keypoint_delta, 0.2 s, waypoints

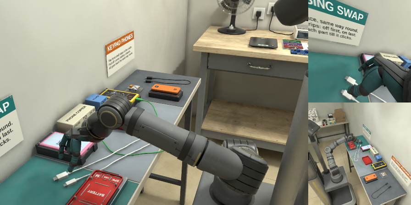R -228 469 567, -36 89 -28, -62 0 79, 33, tips 13 8 104, 13 70 105, 6 37 62. Base. Camera 1377, 0 46 89, 100 0 0

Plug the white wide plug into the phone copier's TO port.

R495505491495498501501498495t500500500i500500500m500499499 B500500500
